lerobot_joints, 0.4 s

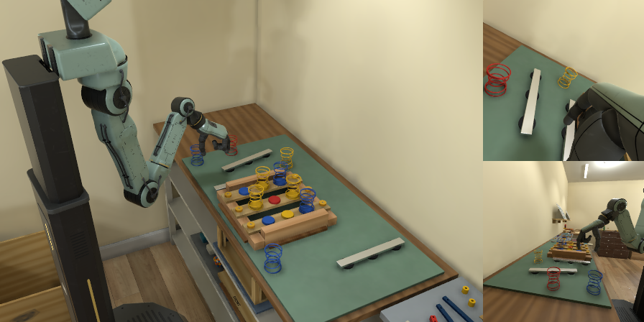R joints -23 6 132 -22 -106 34, 516 125 154, 2 9 -100, 93 -36 -1, 50, tips 20 9 149, 19 104 150, 8 52 89, -13 49 79. Torso joints 663. Camera -312 -1288 1112, 48 71 -52, 83 -56 -1
{"j1.pos": -23.0, "j2.pos": 5.6, "j3.pos": 132.0, "j4.pos": -22.0, "j5.pos": -105.7, "j6.pos": 33.8, "grip.pos": 43, "thumb_x.pos": 19.6, "thumb_y.pos": 8.8, "thumb_z.pos": 148.7, "index_x.pos": 19.3, "index_y.pos": 103.5, "index_z.pos": 150.2, "middle_x.pos": 8.3, "middle_y.pos": 52.0, "middle_z.pos": 89.2, "ring_x.pos": -13.2, "ring_y.pos": 48.6, "ring_z.pos": 79.2, "t1.pos": 663.3}

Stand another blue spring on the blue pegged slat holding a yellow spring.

{"j1.pos": -37.2, "j2.pos": 8.3, "j3.pos": 124.3, "j4.pos": -30.4, "j5.pos": -104.5, "j6.pos": 57.9, "grip.pos": 43, "thumb_x.pos": 19.7, "thumb_y.pos": 8.8, "thumb_z.pos": 148.6, "index_x.pos": 19.7, "index_y.pos": 102.8, "index_z.pos": 150.0, "middle_x.pos": 8.3, "middle_y.pos": 52.2, "middle_z.pos": 88.8, "ring_x.pos": -13.2, "ring_y.pos": 48.9, "ring_z.pos": 78.6, "t1.pos": 663.3}
